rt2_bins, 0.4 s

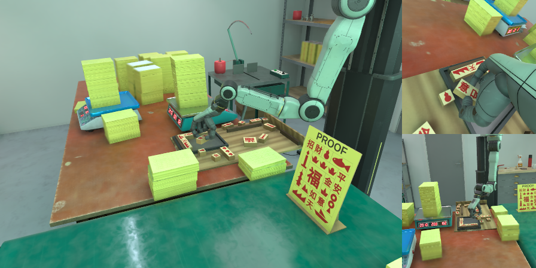R 489 -355 844, 12 15 -98, 37 -92 -10, 13, tips 22 34 129, 24 77 130, 8 54 76, -13 52 68. Base. Camera 1111 614 1439, -48 -76 -44, -83 55 -4

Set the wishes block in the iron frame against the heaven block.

0 131 110 127 135 130 19 255 128 128 128 128 128 128 128 128 128 128 128 128 128 128 128
